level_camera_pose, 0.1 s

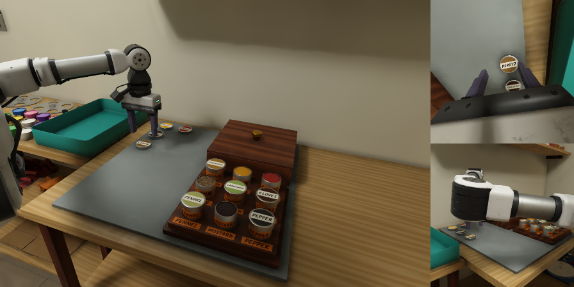R -210 362 732, 0 100 -1, -95 1 32, 65. Base. Camera 1302, 2 48 88, 100 -5 0
R447590433500600499405501532065 B500500500

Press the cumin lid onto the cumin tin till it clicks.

R445597437500600500405500532065
